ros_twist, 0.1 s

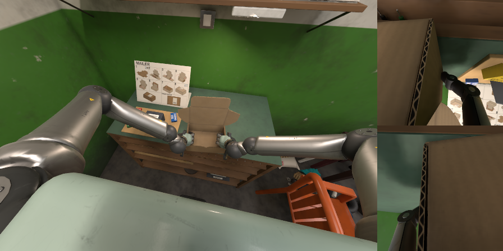R 559 -123 836, 68 9 -73, -11 99 2, 6, tips 0 -14 144, 23 13 145, 0 10 146, -23 10 145. L 531 108 834, 68 -3 -73, 4 100 0, 3, tips 0 8 143, 23 -15 145, 0 -12 146, -23 -10 146. Base. Head 11 54. Camera 123 14 1533, 57 12 -81, 20 -98 0

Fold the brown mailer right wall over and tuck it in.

right_twist: {linear: {x: -0.069, y: -0.006, z: 0.010}, angular: {x: 0.04, y: 0.01, z: -0.31}}
right_gripper: {position: 0.000}
right_thumb: {thumb_x: 0.000, thumb_y: 0.015, thumb_z: -0.010}
right_index: {index_x: 0.000, index_y: -0.010, index_z: -0.005}
right_middle: {middle_x: 0.000, middle_y: -0.010, middle_z: -0.006}
right_ring: {ring_x: 0.000, ring_y: 0.000, ring_z: 0.000}
left_twist: {linear: {x: 0.001, y: 0.001, z: 0.005}, angular: {x: 0.00, y: 0.01, z: -0.31}}
left_gripper: {position: 0.000}
left_thumb: {thumb_x: 0.000, thumb_y: 0.030, thumb_z: 0.020}
left_index: {index_x: 0.000, index_y: -0.021, index_z: 0.010}
left_middle: {middle_x: 0.000, middle_y: -0.015, middle_z: 0.010}
left_ring: {ring_x: 0.000, ring_y: -0.020, ring_z: 0.005}
cmd_vel: {linear: {x: 0.000, y: 0.000}, angular: {z: 0.00}}
head: {pan: 0.00, tilt: 0.00}
